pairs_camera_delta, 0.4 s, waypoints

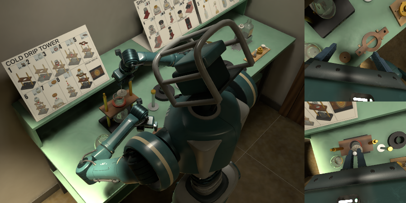R -148 -92 1367, -28 42 87, 71 -52 48, 13. L -43 126 1391, 5 39 92, 99 9 -10, 109. Base. Camera 1244, 0 -68 -74

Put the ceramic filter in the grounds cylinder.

R: position x=-21 y=+8 z=+13 rotation rx=+0.1 ry=+0.2 rz=+0.5 grip=-4 | L: position x=+83 y=+34 z=+64 rotation rx=+0.6 ry=+10.7 rz=+11.1
